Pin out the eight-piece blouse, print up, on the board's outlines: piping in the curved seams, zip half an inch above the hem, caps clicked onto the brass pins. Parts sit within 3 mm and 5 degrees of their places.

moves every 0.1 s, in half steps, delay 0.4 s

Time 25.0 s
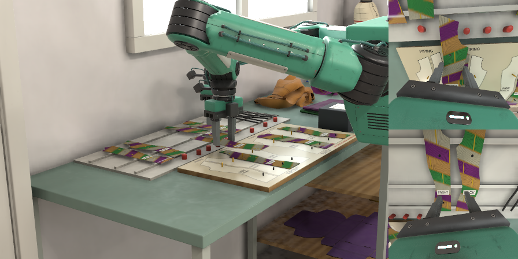C515 R514621740500600500544500590056e602557769 L528621666500600500576500565048e502526586

R497506515500498500500 L551512504
R499502506 L532508503
L520504500
L509502498501502502500
hold
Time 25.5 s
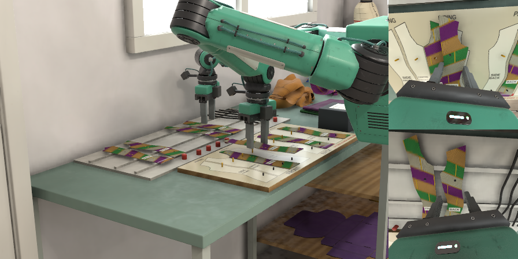C515 R510624752500600500541500591056e601559768 L548625668500600499576500565048e503526599

L502498499500500500500
hold
hold
hold
R500498497 L500500497
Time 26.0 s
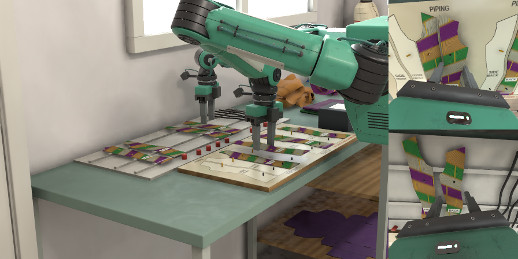C515 R510624753500600500541500591056e601559768 L551626668500600500576500564048e503526601

R499496496
hold
hold
hold
hold
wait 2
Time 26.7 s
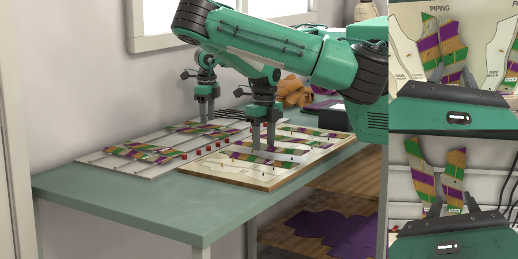C515 R510624752500600500541500591056e601559768 L551626667500600500576500565048e503526601

R502510499 L500504497
R503520498 L502508496
R503520498 L502510496
R502514499 L502510496
R503508500 L502510499
R502504499 L502510499
L502508499
R502500499 L502504499
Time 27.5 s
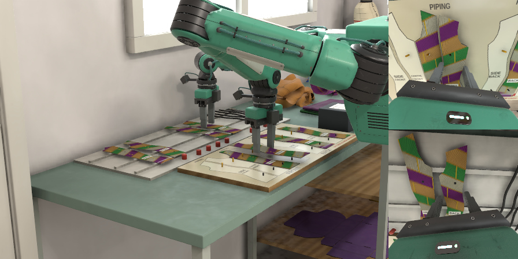C515 R510628752500600500541500591056e601561768 L551628667500600500576500565048e503527601

hold
hold
hold
R502498499500500500487 L502500499500498500510
L502500499500498500509
hold
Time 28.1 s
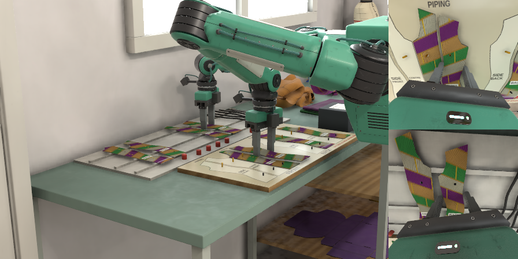C515 R510629752500600500541500591056e601561768 L551630667500600500576500565048e503529602

hold
R502492499 L500494500
R503482498500500500495 L498484501e502488493
R510472490 L490474503
R521468478 L475470504500496500500
R533468464 L453470511500492500500
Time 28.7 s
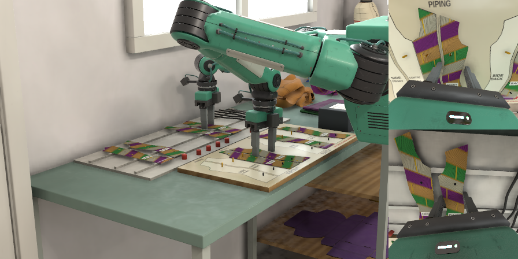C515 R510629752500600500541500591048e601561768 L551630667500600499576500565057e503529602

R546474452 L431472518501490502500
R558482438 L416478522500488500500e494502472
R567490430 L404488523500486500500e494508479
R571496425 L397496527500484500500e493516488
R571500425 L395498528501484502500e494520495
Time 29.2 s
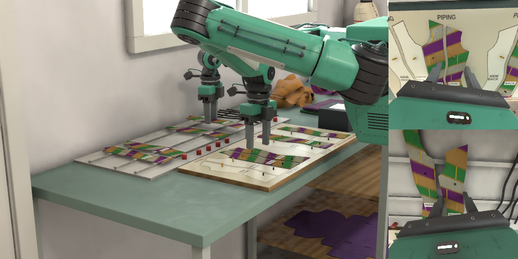C515 R515622747500600500541500591048e606557771 L543623669500600499573500568057e503526596

R569498426 L397498527501484502500e494520502
R571498425 L398498526500484500500e495522509
R572498424 L397498527500484500500e495522516
R571498425 L398498528501484502500e496526524
R569498426 L400500527501486502500e498526530
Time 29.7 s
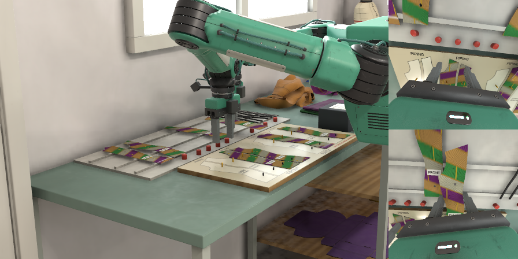C515 R531621730500600500541500591048e612556775 L519621676500600500564500577057e502528592

R571500425e491496495 L397504527501486502500
R568502427 L403508525500484503500
R563508434 L412512523500486503500
R553512444 L428514521501490502500
R540512457 L442512517501492502500
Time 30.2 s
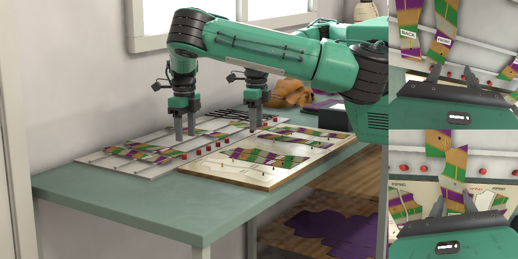C515 R550621710500600500541500591048e614555776 L491621684501600500552499585057e501534596

R530510470 L461510512501494502500
R519506483 L478508507498496501500
R510504490 L491504502498498501500
hold
hold
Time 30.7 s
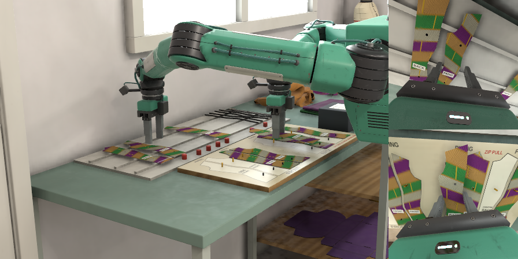C515 R565623694500600500541500591048e609556774 L468625690501600500543500590057e501542606

hold
hold
hold
hold
hold
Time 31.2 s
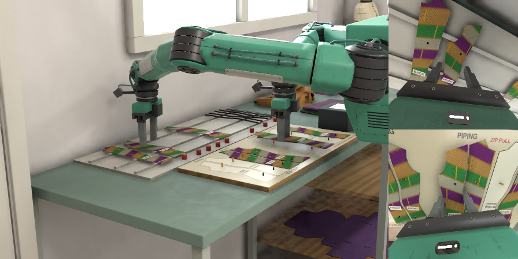C515 R567625692500600500541500591048e608558773 L465626691500600500541500591057e501545609

R503500500
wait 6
R500504500 L500508500
R500510500 L500518500
R502514499 L502520499
R502514499 L502512499
R502510499 L503508498
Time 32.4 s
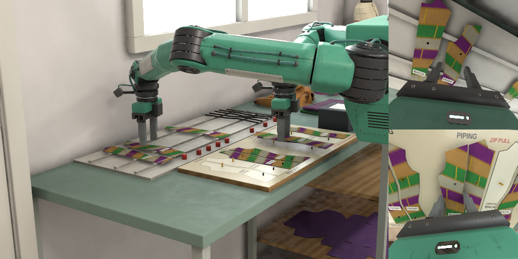C515 R567625692500600500541500591048e609558773 L465627691500600500541500591057e501545609

R502508499
L502500499
hold
hold
L503498500
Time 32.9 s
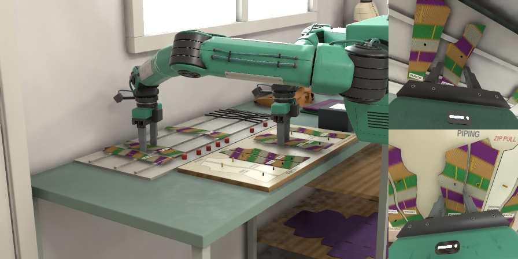C515 R567629692500600500541500591048e608560773 L465631691500600500541500591057e501547609

hold
hold
R502500499500500500510 L502498499501500502486
R502500499500500500508
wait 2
R500494500 L502492499e503496508
R498484501e504488502 L503482498e504488505
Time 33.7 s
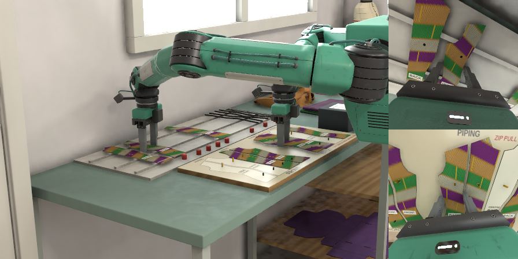C515 R567629692500600500541500591052e608560773 L465631691500600500541500591056e501547609

R492474506 L511472491
R480468513498502501500 L522468480
R464472525500504500507 L536470465
R444478538501506502500 L550472454
R430484547500508500500 L562478442e495468435
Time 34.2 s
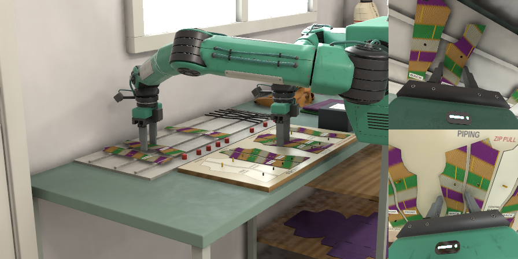C515 R567628692500600500541500591056e608559773 L465629691499600500541500591048e501546609

R421492551500508500500 L569484436e499466433
R418498554500508500500 L573490431e500472432
R417500556501508502500 L576494428e502478430
R417500556501508502500 L576498428e504484434
R417498556501508502500 L576498431e507484437
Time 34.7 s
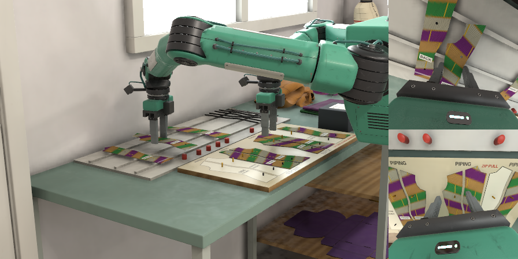C515 R553621702500600500546500589063e609555773 L477622679499600500541500591048e500535591

R416500555501508502500 L576500431e507488441
R416500555501508502500 L576498431e508494438
R417500556501508502500 L576502428e508502438
R417498556501508502500 L575504430e506522432
R420500554501506502500 L573508434e505528438
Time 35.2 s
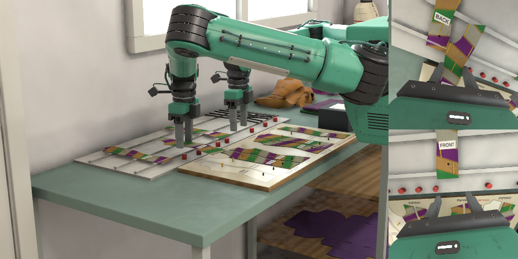C515 R532621715501600500552500586063e605556771 L495621662499600500541500591048e501530576

R428506548501506502500 L566512439e508518451
R439510539501506502500 L555512450
R453512531501504502500 L543512461
R469510522501504502500 L532510473
R481506515 L521508484e499516486
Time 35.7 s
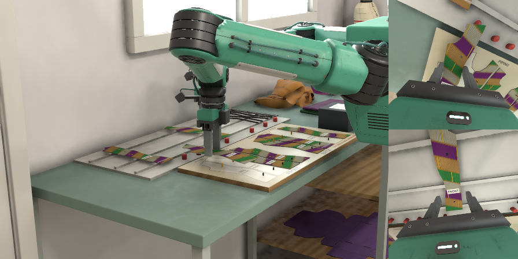C515 R507621732501600500558500582063e594558761 L517622642499600500541500591048e504532555

R492504506 L511504491e498518491
hold
R503498500
hold
hold
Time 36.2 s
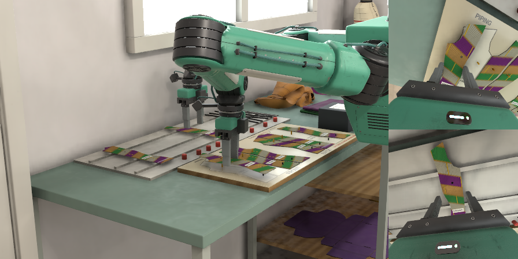C515 R498624738500600500561500580063e588560756 L525625634500600500541500591048e505535550

hold
hold
L504498502
hold
hold
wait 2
